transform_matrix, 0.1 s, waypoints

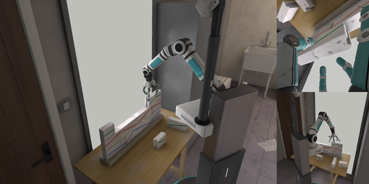R 635 145 346, 14 -24 -96, 88 48 0, 73, tips 0 -46 147, 107 -34 134, 26 36 146, -26 36 147, -104 -34 137. Base. Camera -742 904 1141, 81 -37 -45, -43 -90 -3
matrix: -0.463 0.876 0.136 0.635 0.843 0.482 -0.240 0.145 -0.276 0.003 -0.961 0.346; gripper: 0.073; thumb: 0.000 -0.046 0.147; index: 0.107 -0.034 0.134; middle: 0.026 0.036 0.146; ring: -0.026 0.036 0.147; little: -0.104 -0.034 0.137
base: 0.000 0.000 0.000

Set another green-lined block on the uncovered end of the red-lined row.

matrix: -0.508 0.860 -0.040 0.605 0.858 0.510 0.062 0.041 0.074 -0.003 -0.997 0.349; gripper: 0.075; index: 0.113 -0.037 0.129; middle: 0.027 0.036 0.147; ring: -0.027 0.036 0.146; little: -0.110 -0.036 0.131
base: 0.001 0.000 0.000
